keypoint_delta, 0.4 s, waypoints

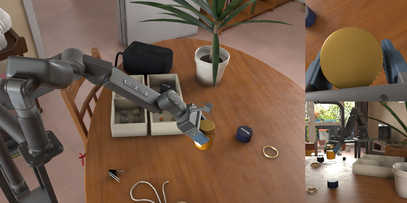R 185 789 740, 70 69 -16, -22 0 -98, 67. Camera 958, 0 66 75, 100 0 0

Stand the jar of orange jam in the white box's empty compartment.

R411489614497500492503500513
